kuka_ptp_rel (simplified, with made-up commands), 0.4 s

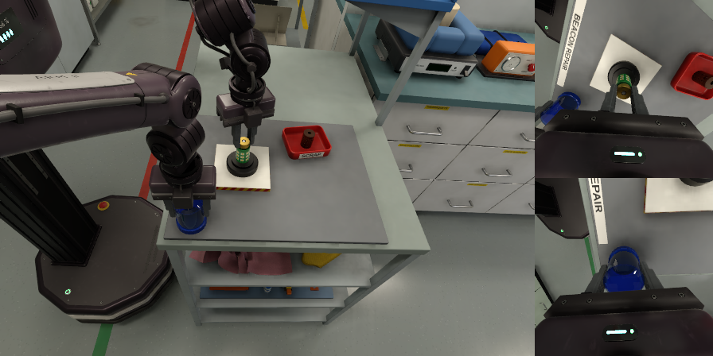R joints 110 42 -127 114 -63 5 -117, 428 -190 907, 0 0 -100, 100 9 0, 57. L joints 115 -5 -129 76 -55 33 -71, 528 -29 963, 0 0 -100, 90 44 0, 24. Torso joints 747. Base. Camera 530 -503 1436, 9 61 -79, 99 0 11

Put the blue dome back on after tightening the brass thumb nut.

R: PTP_REL {A1 -0.20, A2 -0.07, A3 -0.07, A4 -0.13, A5 0.15, A6 -0.14, A7 -0.05}
R: GRIP(49.4)
L: PTP_REL {A1 -0.02, A2 -0.33, A3 -0.76, A4 -0.45, A5 0.79, A6 0.47, A7 -47.52}
L: GRIP(13.0)
SET_torso({t1 1.5})
